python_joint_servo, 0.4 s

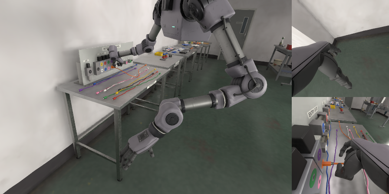R joints 0 43 68 6 -87 153, 310 -733 120, 26 -35 -90, -88 -48 -7, 11, tips 16 28 108, 23 65 110, 5 43 74, -11 40 66, -27 37 59. L joints -33 29 112 15 -41 16, 311 392 64, 0 0 -100, -100 0 0, 96, tips 15 12 123, 26 -105 124, 5 -106 125, -16 -106 122, -40 -102 103. Torso joints 643. Base. Camera 409 810 542, -24 -86 -45, -97 24 5
right.servo_j([-0.002, 0.746, 1.195, 0.097, -1.519, 2.662])
right.gripper.move(0.011)
right.move_thumb(0.016, 0.028, 0.108)
right.move_index(0.023, 0.065, 0.110)
right.move_middle(0.005, 0.043, 0.074)
right.move_ring(-0.011, 0.040, 0.066)
right.move_little(-0.027, 0.037, 0.059)
left.servo_j([-0.578, 0.504, 1.957, 0.255, -0.707, 0.284])
left.gripper.move(0.096)
left.move_thumb(0.015, 0.012, 0.123)
left.move_index(0.026, -0.105, 0.124)
left.move_middle(0.005, -0.106, 0.125)
left.move_ring(-0.016, -0.106, 0.122)
left.move_little(-0.040, -0.102, 0.103)
torso.move(0.643)
base.move(0.000, 0.000, 0.000)

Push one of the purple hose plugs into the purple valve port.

right.servo_j([-0.132, 0.780, 1.346, 0.156, -1.565, 2.743])
right.move_ring(-0.012, 0.040, 0.066)
right.move_little(-0.027, 0.037, 0.060)
left.servo_j([-0.577, 0.502, 1.957, 0.253, -0.708, 0.283])
base.move(0.000, 0.000, 0.001)
